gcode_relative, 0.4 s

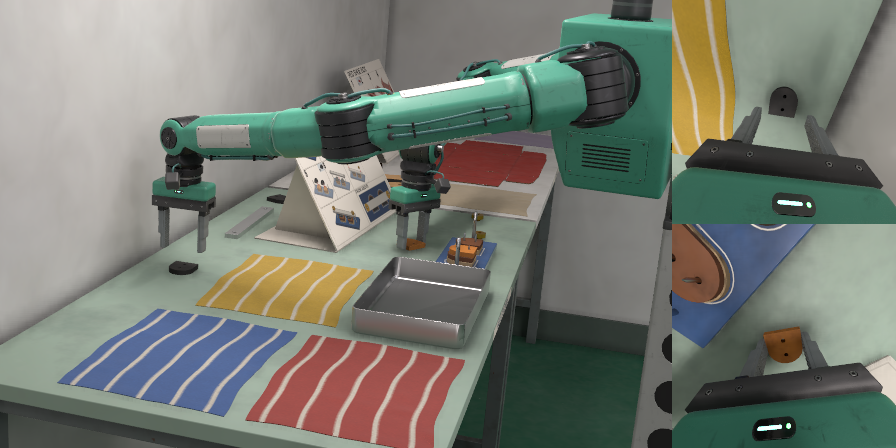R 453 -60 17, 0 1 -100, 44 90 1, 49. L 786 329 53, 0 -1 -100, 99 12 0, 65. Base. Camera -162 1934 614, 36 -90 -26, -92 -38 6

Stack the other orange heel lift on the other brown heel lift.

T1 G91 G1 X-13.1 Y-1.1 Z46.5 A-0.2 B-0.4 C5.2 S33.9
